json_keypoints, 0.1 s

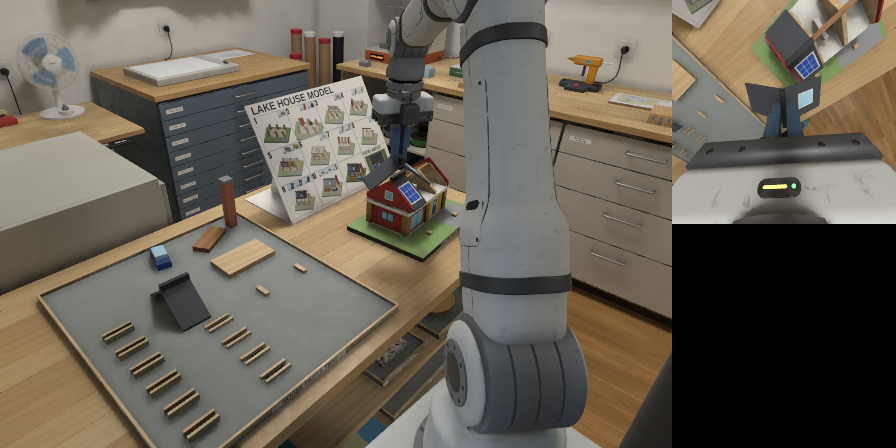R 504 -334 222, 0 1 -100, -46 -89 -1, 7. Base. Camera -56 345 585, 63 -57 -52, -67 -74 1
{"arm": {"points": [504.1, -335.0, 342.4, 510.4, -322.3, 222.5, 498.1, -346.2, 222.3]}, "base": [0.0, 0.0, 0.000]}

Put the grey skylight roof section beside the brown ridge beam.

{"arm": {"points": [517.8, -364.1, 343.2, 523.4, -356.2, 223.2, 511.3, -372.1, 223.2]}}
